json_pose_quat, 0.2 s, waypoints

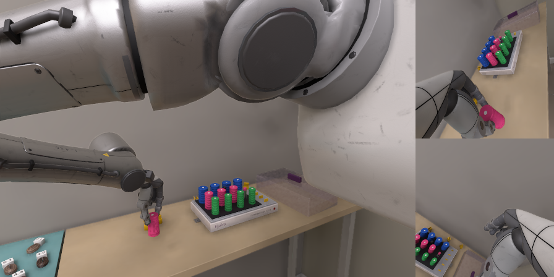R 484 -178 530, 0 0 -100, 100 0 0, 104, tips 9 -10 133, 25 112 135, 7 113 135, -11 113 131. L 477 275 131, 0 0 -100, -71 70 0, 15, tips 15 -28 134, 17 -70 136, 7 -47 75, -11 -43 66. Base. Camera -109 379 466, 88 -42 -21, -43 -90 -2
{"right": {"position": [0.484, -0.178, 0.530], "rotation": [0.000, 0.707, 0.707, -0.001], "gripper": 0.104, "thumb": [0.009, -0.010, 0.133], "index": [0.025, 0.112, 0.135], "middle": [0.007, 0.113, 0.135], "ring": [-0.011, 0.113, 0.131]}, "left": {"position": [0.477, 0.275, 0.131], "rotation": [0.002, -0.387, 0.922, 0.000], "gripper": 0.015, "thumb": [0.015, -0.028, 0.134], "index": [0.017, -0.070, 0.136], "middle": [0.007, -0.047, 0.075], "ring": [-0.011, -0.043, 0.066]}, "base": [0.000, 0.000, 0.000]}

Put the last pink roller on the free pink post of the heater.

{"right": {"position": [0.485, -0.178, 0.530]}, "left": {"position": [0.492, 0.223, 0.144], "rotation": [0.001, -0.387, 0.922, 0.000], "gripper": 0.000, "thumb": [0.016, -0.038, 0.132], "index": [0.018, -0.059, 0.132], "middle": [0.007, -0.047, 0.072], "ring": [-0.011, -0.044, 0.063]}}
